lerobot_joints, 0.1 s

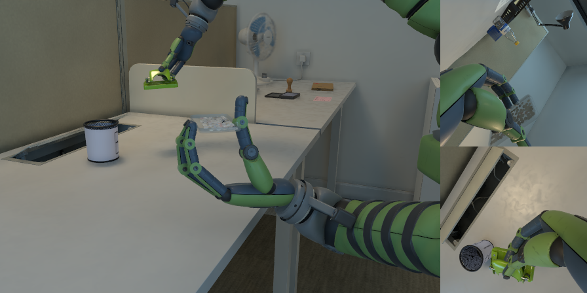R joints 35 31 -36 73 43 59 43, 534 -764 221, 69 53 -49, -12 -59 -80, 2, tips 16 36 146, 23 54 143, 7 51 145. L joints 11 99 46 97 -48 -92 103, 629 -145 218, 34 -22 91, -92 12 37, 59, tips 15 -5 147, 23 -79 144, 6 -79 145. Torso joints 418. Camera 842 362 340, -37 -88 -28, -92 39 0
{"right_j1.pos": 35.3, "right_j2.pos": 31.3, "right_j3.pos": -35.8, "right_j4.pos": 72.8, "right_j5.pos": 43.5, "right_j6.pos": 59.3, "right_j7.pos": 42.9, "right_grip.pos": 2, "right_thumb_x.pos": 15.6, "right_thumb_y.pos": 35.7, "right_thumb_z.pos": 145.9, "right_index_x.pos": 23.0, "right_index_y.pos": 54.4, "right_index_z.pos": 143.4, "right_middle_x.pos": 6.6, "right_middle_y.pos": 51.4, "right_middle_z.pos": 144.7, "left_j1.pos": 10.7, "left_j2.pos": 99.2, "left_j3.pos": 45.7, "left_j4.pos": 97.0, "left_j5.pos": -48.3, "left_j6.pos": -92.4, "left_j7.pos": 103.4, "left_grip.pos": 50, "left_thumb_x.pos": 15.2, "left_thumb_y.pos": -4.5, "left_thumb_z.pos": 146.5, "left_index_x.pos": 22.8, "left_index_y.pos": -78.7, "left_index_z.pos": 144.3, "left_middle_x.pos": 6.0, "left_middle_y.pos": -79.0, "left_middle_z.pos": 144.6, "t1.pos": 418.0}

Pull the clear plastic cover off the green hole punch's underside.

{"right_j1.pos": 40.1, "right_j2.pos": 36.4, "right_j3.pos": -36.2, "right_j4.pos": 67.6, "right_j5.pos": 47.6, "right_j6.pos": 57.4, "right_j7.pos": 47.2, "right_grip.pos": 0, "right_thumb_x.pos": 17.5, "right_thumb_y.pos": 64.8, "right_thumb_z.pos": 140.8, "right_index_x.pos": 21.2, "right_index_y.pos": 43.2, "right_index_z.pos": 138.6, "right_middle_x.pos": 5.3, "right_middle_y.pos": 34.6, "right_middle_z.pos": 135.7, "left_j1.pos": 10.7, "left_j2.pos": 99.2, "left_j3.pos": 45.7, "left_j4.pos": 97.0, "left_j5.pos": -48.3, "left_j6.pos": -92.4, "left_j7.pos": 103.4, "left_grip.pos": 38, "left_thumb_x.pos": 16.1, "left_thumb_y.pos": -20.3, "left_thumb_z.pos": 148.3, "left_index_x.pos": 21.3, "left_index_y.pos": -63.6, "left_index_z.pos": 141.3, "left_middle_x.pos": 5.9, "left_middle_y.pos": -70.0, "left_middle_z.pos": 142.5, "t1.pos": 418.0}
